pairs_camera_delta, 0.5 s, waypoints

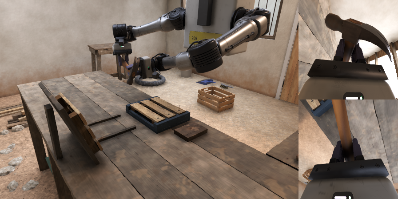R -139 -195 1176, 10 99 7, -95 11 -28, 26. L -92 -137 1035, -94 25 -23, -14 -89 -43, 22. Base. Camera 493, -1 -92 -40

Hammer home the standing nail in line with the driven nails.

R: position x=+3 y=+1 z=+2 rotation rx=+0.2 ry=+0.0 rz=-0.2 grip=-25 | L: position x=+2 y=+2 z=+1 rotation rx=+0.2 ry=-0.1 rz=+0.4 grip=+15 | base forward=+0 left=+0 turn_left=+0.0
